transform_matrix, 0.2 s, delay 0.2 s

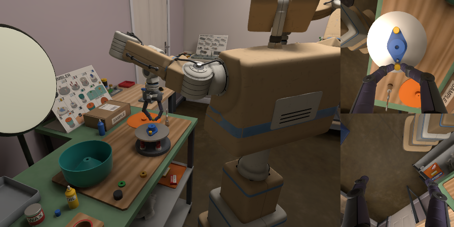R 317 -350 1156, 0 0 -100, 0 100 0, 126, tips 0 -74 146, 0 74 147. L 376 318 1001, -6 4 -100, 46 89 1, 10, tips 0 14 145, 0 -12 146. Base. Camera -538 578 1495, 84 -32 -45, -36 -93 -1
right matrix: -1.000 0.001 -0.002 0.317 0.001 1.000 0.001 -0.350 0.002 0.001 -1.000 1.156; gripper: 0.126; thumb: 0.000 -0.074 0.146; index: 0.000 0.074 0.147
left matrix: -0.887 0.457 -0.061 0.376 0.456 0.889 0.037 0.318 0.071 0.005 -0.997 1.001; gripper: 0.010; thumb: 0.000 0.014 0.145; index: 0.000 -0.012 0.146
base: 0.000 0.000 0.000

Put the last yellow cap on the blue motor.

right matrix: -1.000 0.001 -0.002 0.317 0.001 1.000 0.000 -0.350 0.002 0.000 -1.000 1.156
left matrix: -0.887 0.457 -0.061 0.372 0.456 0.889 0.036 0.321 0.071 0.004 -0.997 0.990; gripper: 0.000; thumb: 0.000 0.007 0.142; index: 0.000 -0.001 0.141
